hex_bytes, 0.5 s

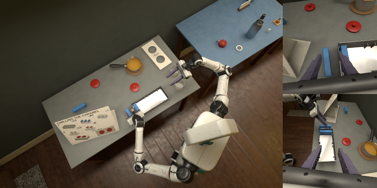R 105 1323 559, -66 70 -26, -37 0 93, 56. L -208 1521 373, -35 79 51, 82 -1 58, 56. Base. Camera 1630, -8 94 33, 100 8 0

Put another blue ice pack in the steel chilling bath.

8008008008008008008FB7BB74E86F82A7F97E48F6800800800
